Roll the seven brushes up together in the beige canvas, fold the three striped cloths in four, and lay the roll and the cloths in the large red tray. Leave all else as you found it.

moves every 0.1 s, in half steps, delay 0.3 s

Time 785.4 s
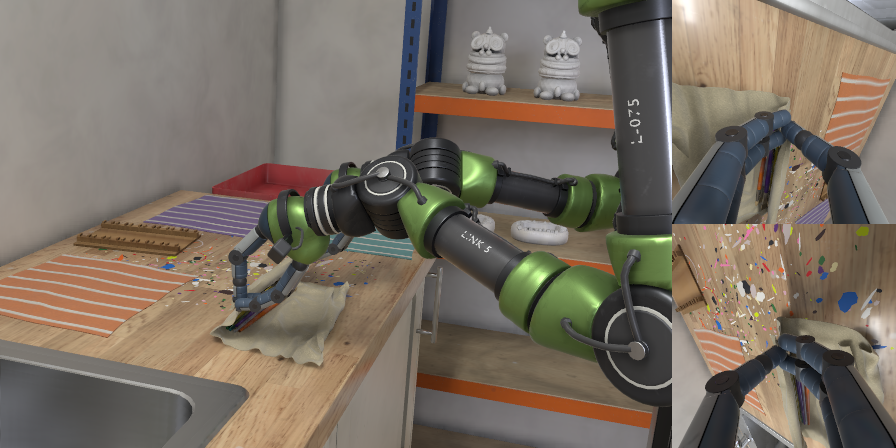C515 R493588535445582517576557468000t500494646i512503648m488501647e622559533 L475587481448584517419445522000t500506646i512498648m488496648e573561402

R514514495500500494500 L516516495500500498500
R512514495 L512514495500500498500
R510510495498500496500 L510512497
R508508497 L508508497
hold
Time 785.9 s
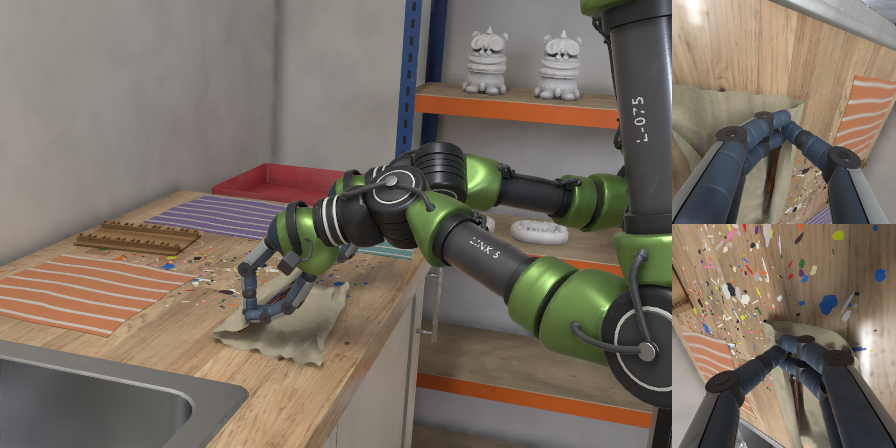C515 R496591534449584516578553468000t500494646i512503648m488501647e623559534 L479590480449585516418447522000t500506646i512498648m488496648e574560399

hold
hold
hold
R502502498500500496500 L502502498500500496500
R502504498497500492500 L502506498497500492500
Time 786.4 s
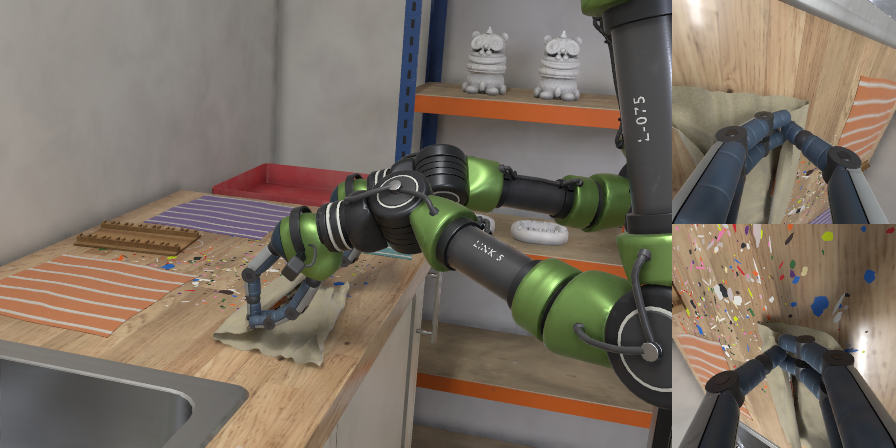C515 R497593534450585515579552467000t500494646i512503648m488501647e624558534 L480592479450585516418447522000t500506646i512498648m488496648e575560398

R504508498497500488500 L504510498495500486500
R504510498495500484500 L504512498495500484500
R502514498495500482500 L502514498495500482500
R500514498495500480500 L500514498495500480500
R500514498495500480500 L498516498493500480500
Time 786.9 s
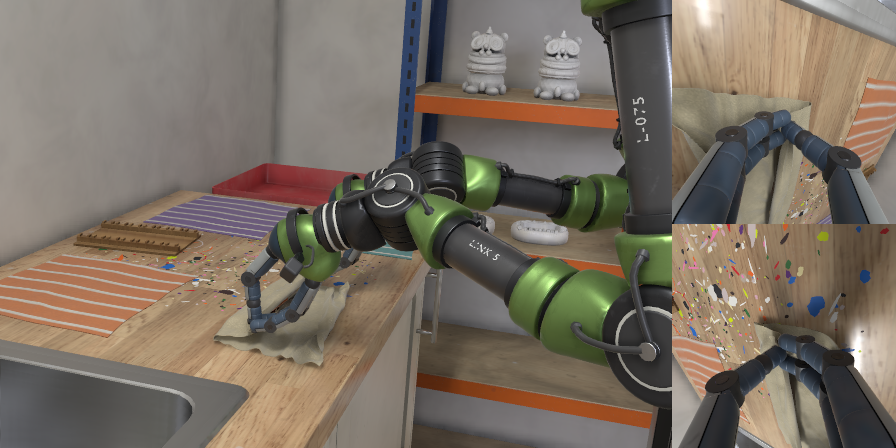C515 R498593534453587514581549467000t500494646i512503648m488501647e623559534 L480593479453587515416451523000t500506646i512498648m488496648e574560399

R498512498493500480500 L498514500493500480500
R496510500493500482500 L498512500495500482500
R496510500495500484500 L498510500495500484500
hold
L500502500
